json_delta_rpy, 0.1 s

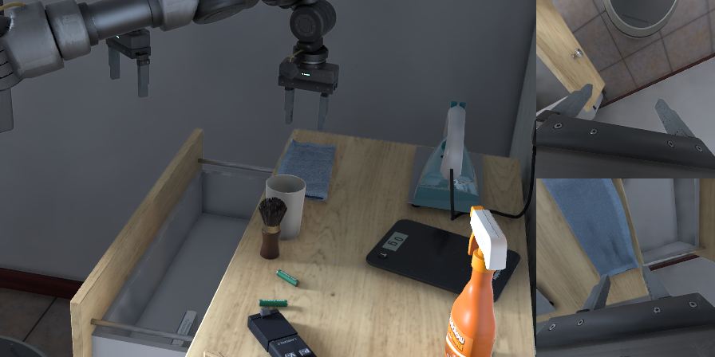R 669 -349 911, 0 0 -100, -58 82 0, 56. L 457 -9 918, 0 0 -100, 0 100 0, 110. Camera -421 -1598 1632, 56 69 -46, 80 -60 5

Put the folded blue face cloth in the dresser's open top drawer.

{"right": {"position": {"x": 2.9, "y": -6.3, "z": 1.0}, "rotation": {"roll": 0.0, "pitch": 0.1, "yaw": 1.2}}}
